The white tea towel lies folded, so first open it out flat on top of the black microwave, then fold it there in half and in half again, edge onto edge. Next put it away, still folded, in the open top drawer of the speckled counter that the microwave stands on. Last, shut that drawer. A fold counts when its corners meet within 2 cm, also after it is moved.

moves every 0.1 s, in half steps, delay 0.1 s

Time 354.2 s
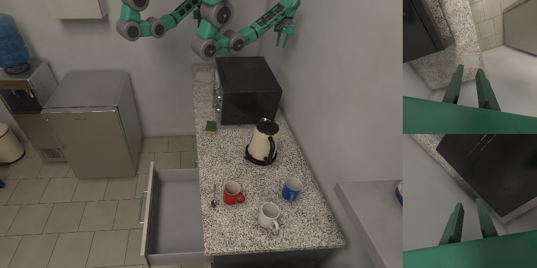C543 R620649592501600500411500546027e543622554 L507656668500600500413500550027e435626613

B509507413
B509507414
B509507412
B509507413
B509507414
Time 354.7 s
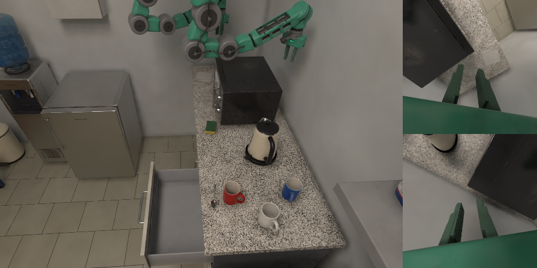C543 R619649549501600500430500571027e534622537 L535656656500600500434500575027e450626627

B509507416
B509506419
B509506423
B508506426
B507506430
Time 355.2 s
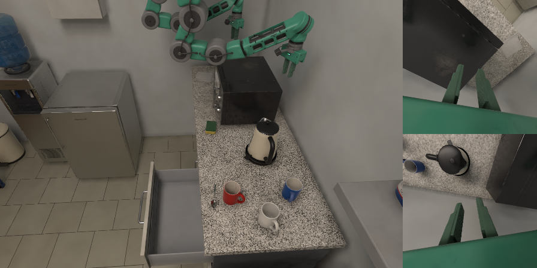C543 R606649510501600500454500589027e521622524 L558656638500600500459500591027e468626635

B506505435
B506505439
B506505445
B506504449
B505504456
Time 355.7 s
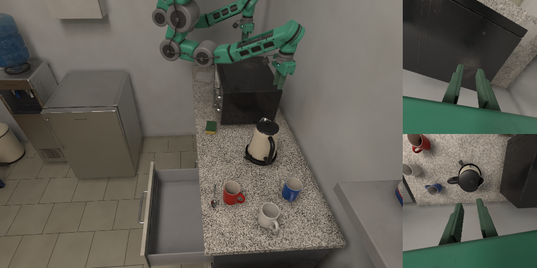C543 R588649485501600500476500597027e508622518 L570656620500600500481500598027e482626638

B504503462
B503503469
B502502475
B502501483
B501501490
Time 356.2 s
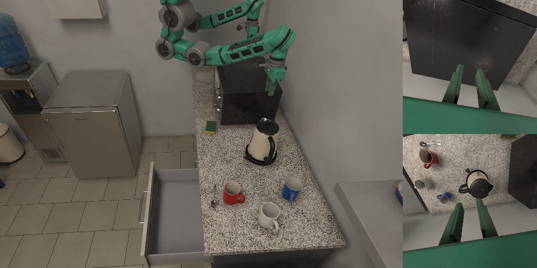C543 R577649473500600500488500599027e500622515 L575656609500600500493500600027e491626638

hold
hold
hold
hold
R499506507 L485504519500506500515
R497512514501498499500e497504503 L468510539500512500500e465518516
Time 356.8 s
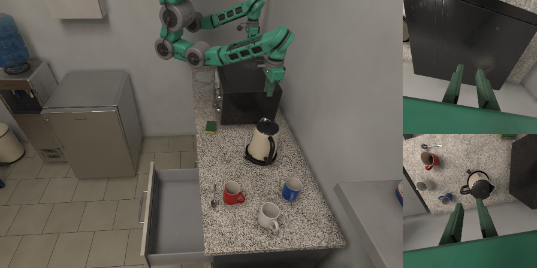C543 R576649472500600500489500599027e500622515 L576656609500600500494500600027e492626638

R496520524e494504503 L450518563500520500500e445528525
R496522527500496497500e493506507 L440522576500524500500e433532529
R495524534500496494500e487510510 L432524587500528500500e420526528
R492530540500496494500e482514513 L425524592501528501500e414520525
R492534545500496494500e483512514 L425524594501530501500e414520520
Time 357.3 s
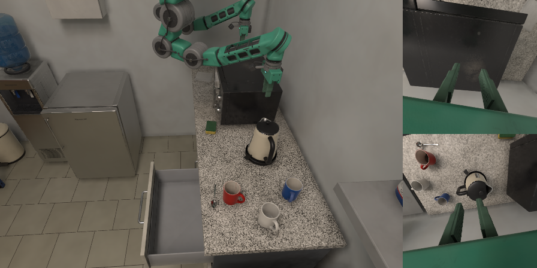C543 R576653478502600500486500599027e496624518 L564660623501600500510500600042e479632644

R492538548500496494500 L426526593501530501500
R492540551501494493500 L426526593501530501500
R491540552501494493500 L425526592501530501500
R491536550501494496500e479520513 L428526591501528501500e428508483
R488534550501494496500 L428526591500528500500
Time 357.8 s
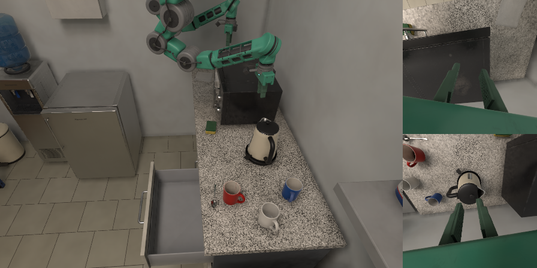C543 R574662489506600501482500598027e488631523 L547666646501600500534500594042e458636646

R482530550501494496500 L426526593500528500500
R475526551501494496500 L426526593501530501500
R472520551501492499500 L428530591501530501500
R467516549499492501500 L429534590501530501500
R461510549499492501500 L430544586501532501500
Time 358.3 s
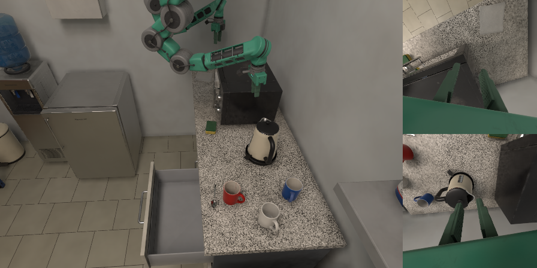C543 R569669502509600502477500597027e478636528 L529673668501600500556500583042e445639637

R457508547499490504500 L433556583501534501500
R455506546499490504500 L436570577501536501500
R454504544499490504500 L442580572501538501500
R454504544500492503500 L451590561501542501500
R454502544500492503500 L457598553501542501500
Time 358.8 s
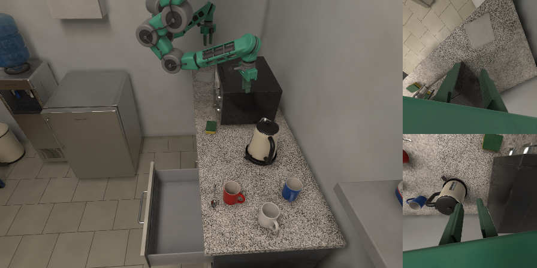C543 R559671513507600501470501595027e467637530 L514687688500600500577500563042e446641624

R455502543500492503500 L464606543501542501500
R454502544499490504500 L467612537501542501500
R454502544499490504500e476498496 L474614533500540500500e521566495
R455502543500492503500 L476614530500540500500
R455502543500492503500e473540488 L476618533501540501500e514540503
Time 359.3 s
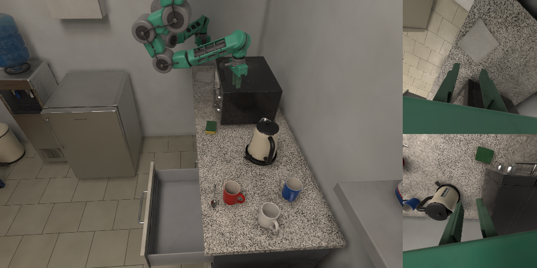C543 R548671524504600500463501593027e456637530 L504711698499600499594501533042e451647621

R452504543500492503500 L472624529501542501500
R457504544499490504500 L473616527500540500500
R455504543500490506500 L473614527500540500500
R458502540500492503500 L476608524500536500500
R462502536500494503500 L479598521501532501500
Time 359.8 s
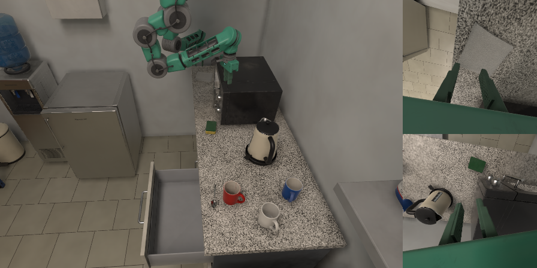C543 R538672535502600500456501590027e448641525 L498739705498600500600502500042e457655623

R468502530500494503500 L485580516501522501500
R475502526 L493562510503514500500
R478502520500496503500e496508485 L497550503e504502507
R483500517 L499540501500502500500
L500524500
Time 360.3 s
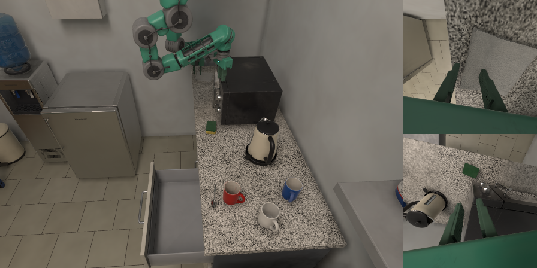C543 R530672542500600500452500588027e444641520 L495758708498600501598502482042e461658628

R496500504
hold
R500500500500498500500 L500500500
hold
hold
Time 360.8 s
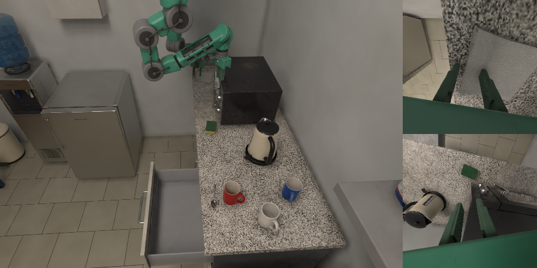C543 R529672543500600500451500587027e443642519 L495761709498600500598502483042e461659630

hold
L500502500
L500504500
L500506500
hold
L500504500
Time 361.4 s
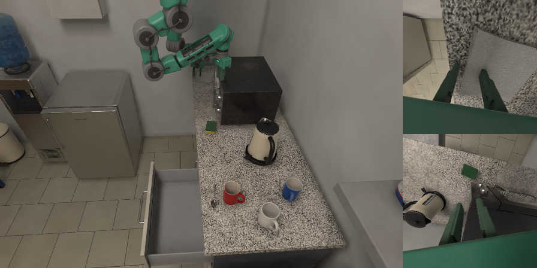C543 R529672543500600500451500587027e444642519 L495762709498600500598502483042e462659630

L500504500
hold
hold
L500502500500500500460
L500502500500500500460
L500500500500500500460
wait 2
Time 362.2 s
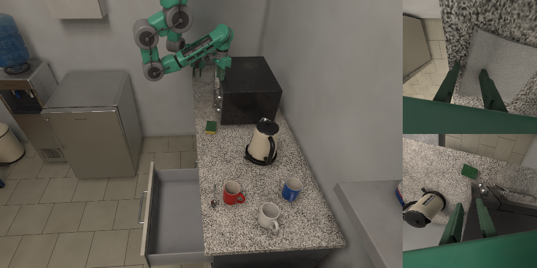C543 R529672543500600500451500587027e444642519 L495763709498600500598502483042e462659630

L500502500500500500460
hold
L500500500
hold
hold
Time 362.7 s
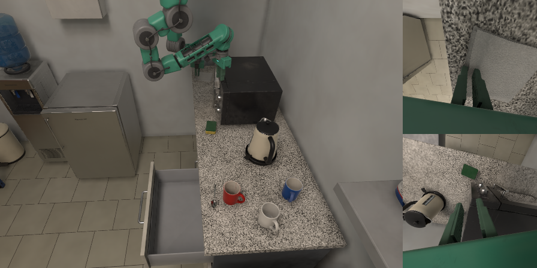C543 R529672543500600500451500587027e444642519 L495763709498600500598502483007e462659630

hold
hold
L504488499
L510472498
L516458498
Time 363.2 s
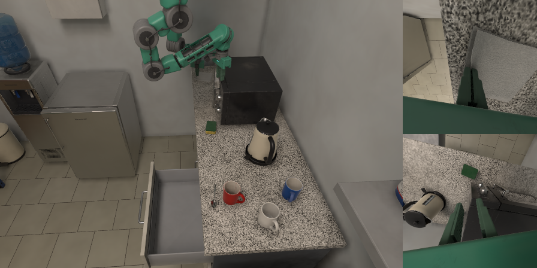C543 R529672543500600500451500587027e444642519 L495762709498600500598502483002e462659630

L517454497
L514458497
L511468497
L506482500
hold
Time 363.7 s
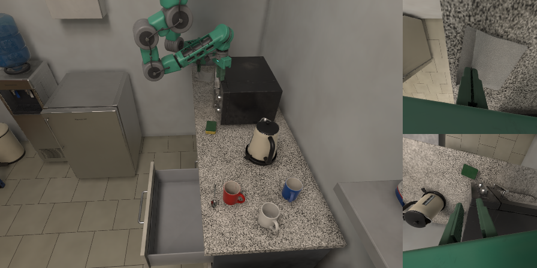C543 R529672543500600500451500587027e444642519 L499752708498600500598502483002e460657628

hold
hold
L496514499
L490528502
L486538500
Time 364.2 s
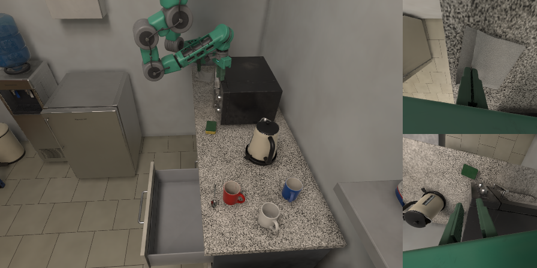C543 R529672543500600500451500587027e444642519 L499753708498600500598502483002e460657628

L486538503
L486536500
L489530500
L493518502501500499500
hold
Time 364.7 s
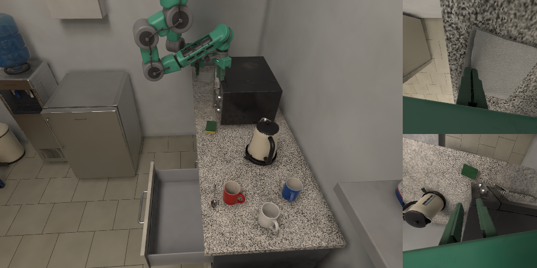C543 R529672543500600500451500587027e444642519 L495761708498600500598502483002e461658630

hold
hold
L500498500500500500540
hold
L500500500
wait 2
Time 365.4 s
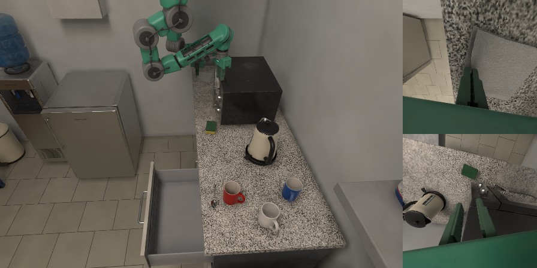C543 R529672543500600500451500587027e444642519 L495762708499600501598501483005e461659629

hold
hold
hold
hold
hold
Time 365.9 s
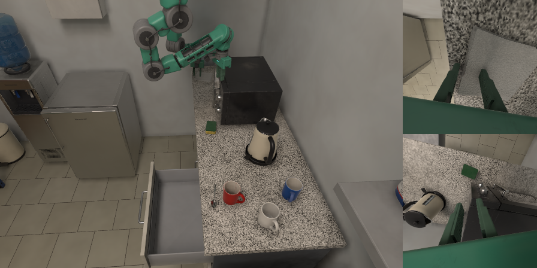C543 R529672543500600500451500587027e444642519 L495762708499600501598501483042e461659629

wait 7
L500502500
L500504500
L500506500
hold
L500504500
L500504500
